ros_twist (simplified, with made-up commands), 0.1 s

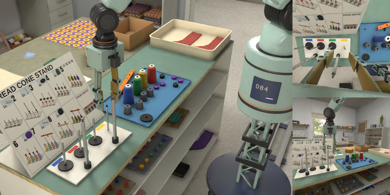R 679 -499 180, 2 -1 -100, -98 18 -2, 67. Base. Camera 1592 202 931, -73 -42 -54, -50 86 1

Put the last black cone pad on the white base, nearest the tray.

twist: {linear: {x: -0.219, y: 0.083, z: -0.042}, angular: {x: -0.02, y: -0.06, z: -0.46}}
gripper: {position: 0.067}
cmd_vel: {linear: {x: 0.000, y: 0.000}, angular: {z: 0.00}}
